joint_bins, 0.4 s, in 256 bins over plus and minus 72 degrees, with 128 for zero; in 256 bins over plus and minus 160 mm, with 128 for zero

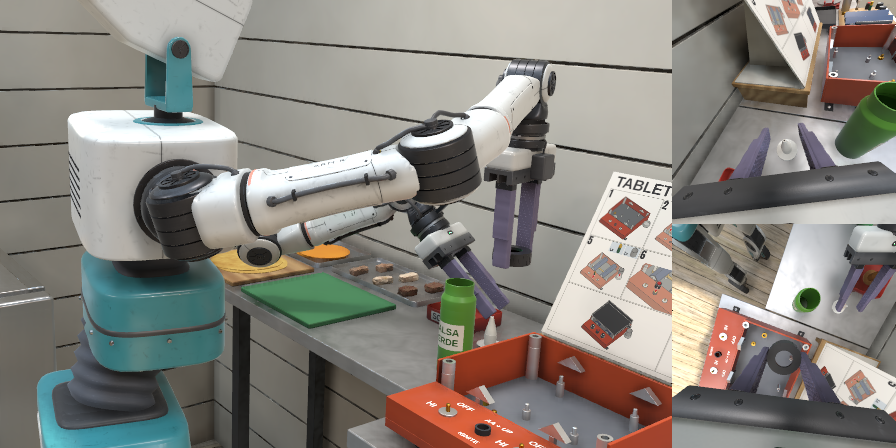R joints 108 32 -89 71 -79 105 -77, 543 -220 239, 0 0 -100, 89 45 0, 56. L joints 51 8 -35 76 -129 69 -21, 646 -32 84, 42 -61 -67, -82 -57 0, 52. Torso joints 399. Base. Camera -167 -1221 572, 38 90 -24, 92 -38 4

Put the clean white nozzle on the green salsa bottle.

128 128 128 128 128 128 128 101 124 129 127 125 128 122 124 103 128 128 128 128
